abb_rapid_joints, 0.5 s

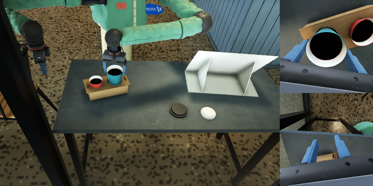R joints 125 86 -117 116 -85 96 -61, 597 -579 1031, 0 0 -100, -100 1 0, 41. L joints 92 7 -90 98 -88 90 -118, 650 -233 976, 0 0 -100, -48 -87 0, 91. Torso joints 617. Base. Camera 1547 -464 1765, -64 28 -72, 34 94 6
T_ROB_R: MoveAbsJ [125.2,86.4,-117.3,115.6,-85.3,95.9,-60.8], vmax, fine, tool0;
T_ROB_R: g_MoveTo 41.3;
T_ROB_L: MoveAbsJ [92.3,7.1,-89.8,98.0,-88.0,89.9,-118.2], vmax, fine, tool0;
T_ROB_L: g_MoveTo 90.6;
Set_torso [616.8];
Set_base [0.0,0.0,0.0];

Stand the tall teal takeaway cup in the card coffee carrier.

T_ROB_L: MoveAbsJ [91.1,7.1,-90.8,97.9,-89.3,89.0,-118.2], vmax, fine, tool0;
T_ROB_L: g_MoveTo 85.8;
Set_base [0.0,0.1,0.0];
